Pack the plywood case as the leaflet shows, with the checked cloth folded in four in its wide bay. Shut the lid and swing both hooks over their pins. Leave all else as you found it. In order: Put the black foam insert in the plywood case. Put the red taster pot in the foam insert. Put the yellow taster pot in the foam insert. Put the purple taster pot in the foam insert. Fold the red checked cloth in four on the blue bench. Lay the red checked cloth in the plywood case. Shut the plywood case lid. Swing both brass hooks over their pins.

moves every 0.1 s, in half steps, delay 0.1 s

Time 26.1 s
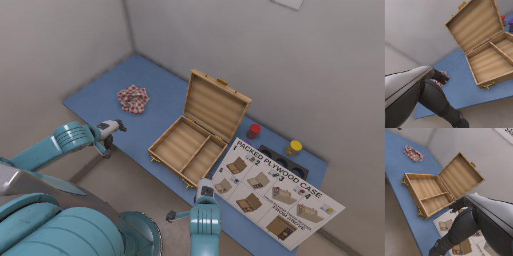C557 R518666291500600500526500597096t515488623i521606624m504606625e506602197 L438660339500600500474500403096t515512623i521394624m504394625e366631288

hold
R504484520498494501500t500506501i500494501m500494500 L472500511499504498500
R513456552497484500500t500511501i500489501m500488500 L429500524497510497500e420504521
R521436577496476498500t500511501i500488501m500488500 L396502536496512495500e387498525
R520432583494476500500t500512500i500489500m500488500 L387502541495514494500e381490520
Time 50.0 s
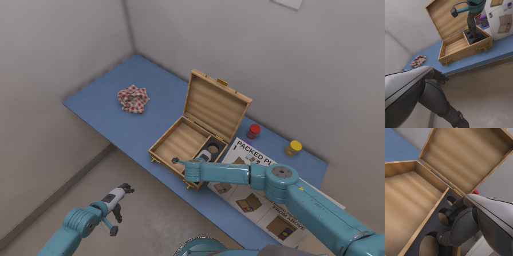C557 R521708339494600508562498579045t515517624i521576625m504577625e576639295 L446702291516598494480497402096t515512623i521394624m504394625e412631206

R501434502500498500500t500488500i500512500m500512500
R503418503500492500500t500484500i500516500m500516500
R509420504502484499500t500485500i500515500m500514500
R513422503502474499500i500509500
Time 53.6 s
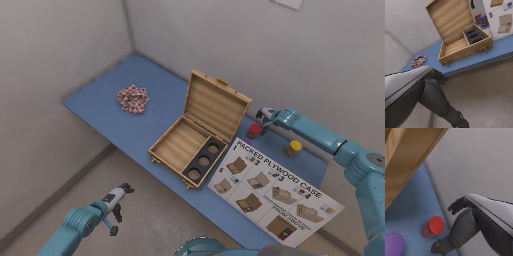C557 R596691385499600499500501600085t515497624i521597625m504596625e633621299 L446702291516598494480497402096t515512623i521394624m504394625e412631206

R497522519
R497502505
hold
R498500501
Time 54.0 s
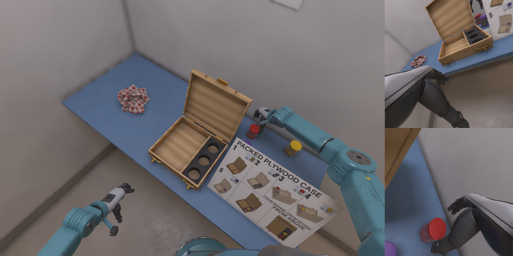C557 R596696389499600498500502600085t515497624i521597625m504596625e623624302 L446702291516598494480497402096t515512623i521394624m504394625e412631206

R498516501
R500538500501496498500
R500554500503494497500
R501556502503494497500
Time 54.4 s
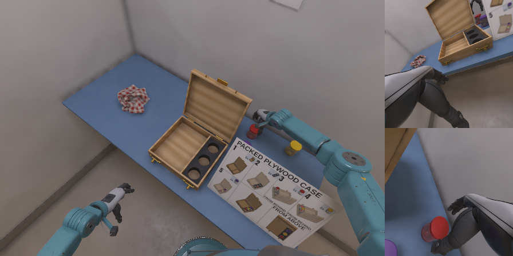C557 R596701389500600498499502600085t515497624i521597625m504596625e621626302 L446702291516598494480497402096t515512623i521394624m504394625e412631206

R501540502
R500518500
hold
hold
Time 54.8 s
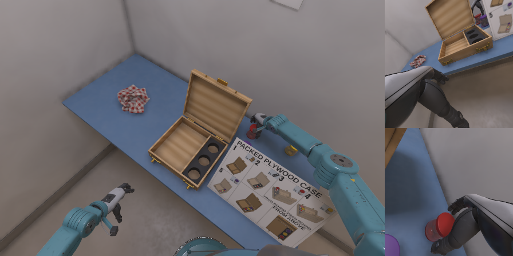C557 R596708389501600499497501600085t515497624i521597625m504596625e615630302 L446702291516598494480497402096t515512623i521394624m504394625e412631206

Rt500504500i500499500m500499500
Rt500507500i500495500m500495500
Rt500507500
Rt500507500i500495500m500495500
Rt500507500i500495500m500495500
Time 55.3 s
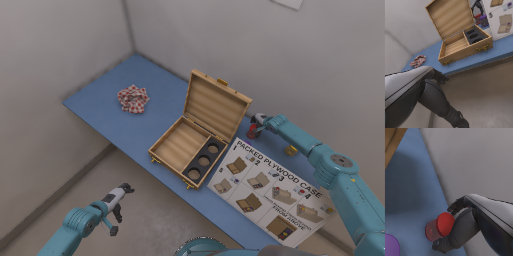C557 R596708389501600499497501600075t515502624i521593625m504593625e616630302 L446702291516598494480497402096t515512623i521394624m504394625e412631206

Rt500506500i500495500m500495500
Rt500506500i500495500m500495500
Rt500506500i500495500m500495500
Ri500495500m500495500
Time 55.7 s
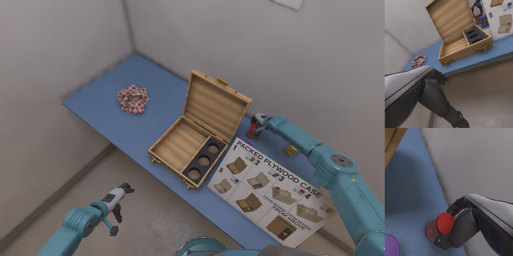C557 R596708389501600499497501600062t515510624i521587625m504587625e616630302 L446702291516598494480497402096t515512623i521394624m504394625e412631206

Rt500504500i500495500m500495500
Rt500504500i500495500m500495500
Rt500499500i500499500m500499500
Rt500505500i500497500m500499500
Rt501514499i500493499m500497499
Rt501521497i499488499m500494499
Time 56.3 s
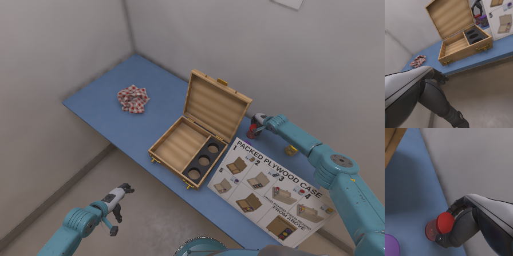C557 R596708389501600499497501600053t515514624i521581625m504581625e616630302 L446702291516598494480497402096t515512623i521394624m504394625e412631206

hold
Rt501520496i499486498m500492498
hold
Rm501492499
R500498500
R500480500
R499452498
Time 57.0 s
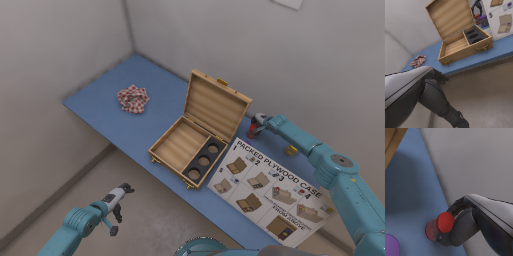C557 R596708389501600499497501600050t515516624i521580625m504581625e616630302 L446702291516598494480497402096t515512623i521394624m504394625e412631206

R498424484501498502500
R495410466502498506500e589450484
R494402454502500508500
R491402446500500508500
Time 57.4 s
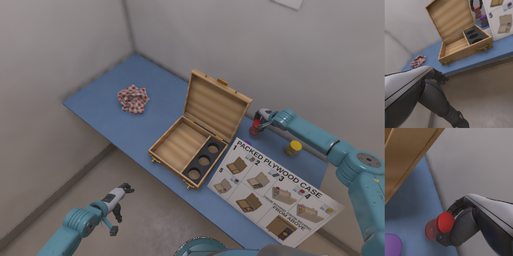C557 R595692385499600501496499600050t515516624i521580625m504581625e629623300 L446702291517598494480497402096t515512623i521394624m504394625e412631206

R486402444500500508500
R480402443500498508500
R469406442500496506500
R457412443497494503500e524462489
